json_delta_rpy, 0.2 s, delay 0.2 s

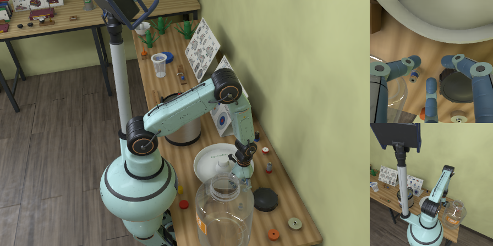R 399 -32 79, -7 -7 -100, 99 -15 -6, 36, tips 0 -26 146, 22 13 146, -23 13 146. Base. Camera 7 -1027 1460, 11 73 -67, 98 -21 -6

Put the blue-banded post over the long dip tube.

{"arm": {"position": {"x": -1.5, "y": -5.0, "z": -1.1}}}
